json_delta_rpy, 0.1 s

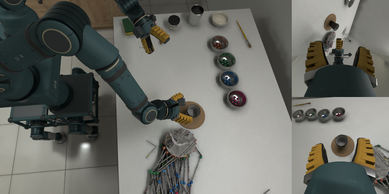R 702 -280 153, 81 18 -56, 22 -97 1, 69. L 622 -34 227, 54 -70 -47, 55 -13 82, 71. Camera 527 -518 896, 4 37 -93, 100 -9 1

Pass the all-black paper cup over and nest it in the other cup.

{"right": {"position": {"x": -7.5, "y": -1.7, "z": 9.1}, "grip": 0.78}, "left": {"grip": 0.81}}
